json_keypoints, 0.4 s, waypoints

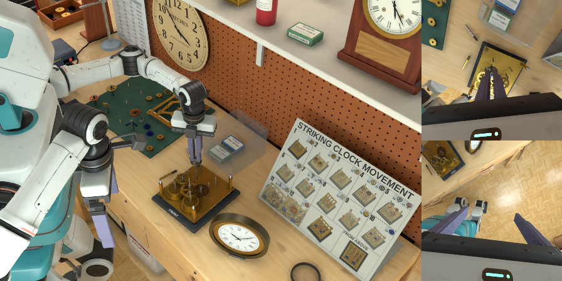R 301 -265 412, 0 0 -100, 0 -100 0, 128. L 503 141 140, 0 0 -100, 95 -31 0, 8. Base. Camera 465 -866 1199, 6 71 -70, 100 -10 -1
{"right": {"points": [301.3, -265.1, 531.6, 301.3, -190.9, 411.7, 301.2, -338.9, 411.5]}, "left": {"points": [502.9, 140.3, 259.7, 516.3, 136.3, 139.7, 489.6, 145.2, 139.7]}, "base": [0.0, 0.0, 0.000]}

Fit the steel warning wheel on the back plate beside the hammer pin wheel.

{"right": {"points": [301.5, -265.2, 531.6, 301.5, -191.0, 411.7, 301.4, -339.0, 411.5]}, "left": {"points": [502.7, 140.1, 249.4, 512.5, 137.4, 129.4, 493.3, 143.8, 129.4]}, "base": [-0.1, 0.0, 0.000]}
